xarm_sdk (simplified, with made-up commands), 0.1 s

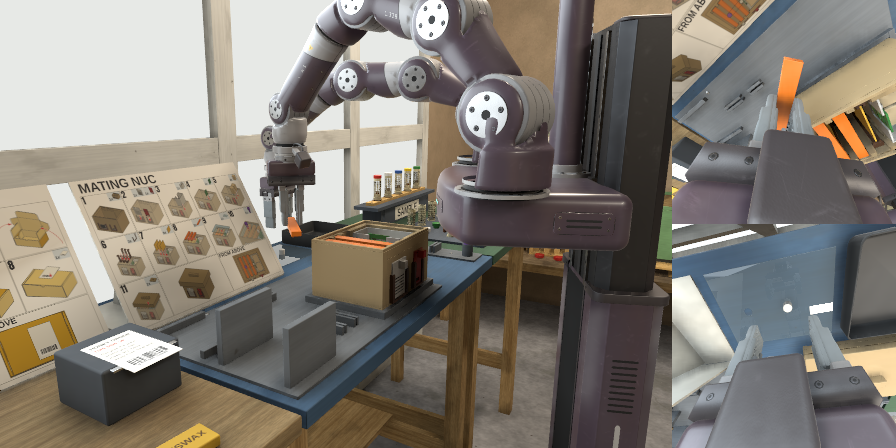R 577 -356 90, 0 0 -100, -34 -94 0, 60. L 450 -61 161, 0 -1 -100, -93 -38 0, 19. Base. Camera 142 950 379, 20 -96 -21, -98 -21 -1
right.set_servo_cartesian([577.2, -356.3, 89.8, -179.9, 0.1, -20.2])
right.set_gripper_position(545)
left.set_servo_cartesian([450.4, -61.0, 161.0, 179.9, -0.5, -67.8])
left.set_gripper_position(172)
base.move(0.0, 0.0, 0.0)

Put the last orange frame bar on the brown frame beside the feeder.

right.set_servo_cartesian([577.2, -356.4, 89.8, -179.9, 0.0, -20.2])
left.set_servo_cartesian([423.9, -67.6, 171.1, 180.0, 0.1, -58.8])
left.set_gripper_position(0)
